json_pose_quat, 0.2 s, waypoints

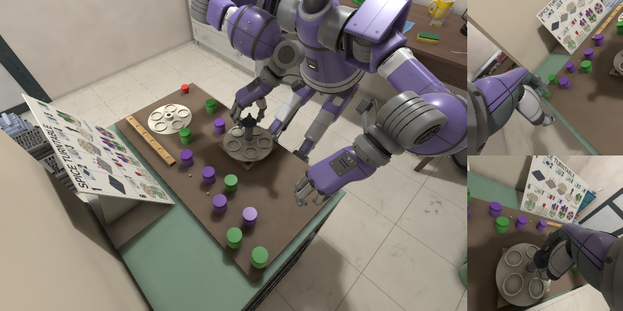R 454 60 140, 0 0 -100, 84 -54 0, 43, tips 12 17 124, 25 74 125, 7 75 126, -11 43 56. L 549 358 190, 0 -1 -100, -92 38 0, 51, tips 15 -14 124, 24 -80 125, 6 -80 125, -10 -40 66. Base. Camera 845 431 652, -41 -47 -79, -73 68 -3
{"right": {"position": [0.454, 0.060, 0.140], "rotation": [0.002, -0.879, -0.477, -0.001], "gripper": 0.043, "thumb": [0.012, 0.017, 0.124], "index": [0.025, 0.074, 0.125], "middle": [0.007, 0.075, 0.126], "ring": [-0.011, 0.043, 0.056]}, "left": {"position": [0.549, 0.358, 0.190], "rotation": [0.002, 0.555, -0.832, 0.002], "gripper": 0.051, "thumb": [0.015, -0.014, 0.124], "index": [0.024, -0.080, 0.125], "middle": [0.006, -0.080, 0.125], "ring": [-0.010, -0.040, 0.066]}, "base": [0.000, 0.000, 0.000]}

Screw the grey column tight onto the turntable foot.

{"right": {"position": [0.454, 0.060, 0.146], "rotation": [0.002, -0.881, -0.473, 0.000], "gripper": 0.045, "thumb": [0.013, 0.015, 0.124], "index": [0.025, 0.075, 0.125], "middle": [0.007, 0.077, 0.126]}, "left": {"position": [0.590, 0.354, 0.162], "rotation": [0.000, 0.549, -0.836, 0.000], "thumb": [0.015, -0.013, 0.124]}}
